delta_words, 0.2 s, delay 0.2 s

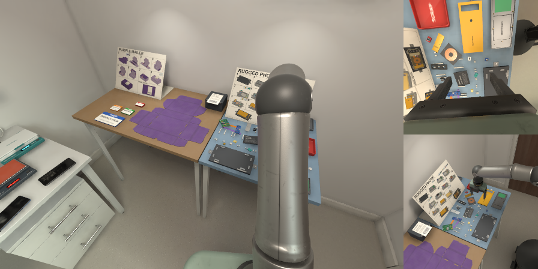R 318 527 573, 0 100 0, -40 0 -92, 90. Base. Camera 691, 0 70 71, 100 0 0

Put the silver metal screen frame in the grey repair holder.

R right 25 down 3 near 10 tipaway 0
